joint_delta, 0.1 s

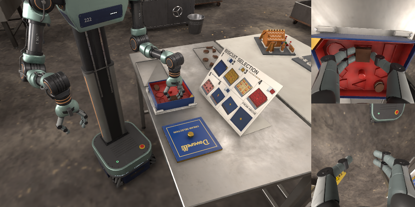R joints -1 27 113 29 -110 -79, 402 -341 154, 0 0 -100, 0 100 0, 50, tips 0 -34 145, 12 33 146, -12 33 146. L joints 2 -5 96 -5 -98 67, 428 209 55, 0 0 -100, -38 -92 0, 33, tips 0 25 145, 12 -25 146, -12 -25 146. Torso joints 905. Base. Camera 1137 -426 822, -62 44 -65, 60 80 -4

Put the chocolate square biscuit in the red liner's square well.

R500500500500500500499t500500500i500500500m500500500 L499500497500505500485t500496499i500502500m500503499 B500500500
